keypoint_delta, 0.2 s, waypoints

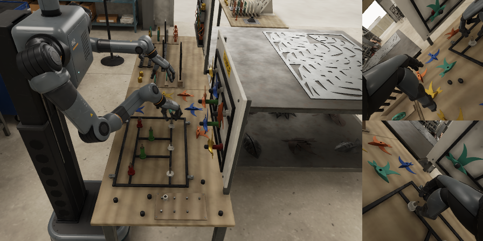R -19 845 1101, 4 100 2, 94 -4 33, 27, tips 17 25 123, 25 68 124, 6 68 124, -13 40 66. L -81 761 1368, -1 100 0, -99 -1 16, 96, tips 17 13 122, 29 -106 123, 6 -107 125, -18 -107 121. Base. Camera 913, 2 62 79, 100 -4 0

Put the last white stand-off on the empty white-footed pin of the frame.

R500483461494501504506501493t500500501i500501500m500500500r500500501 L500500500t500500500r500500500 B500500500
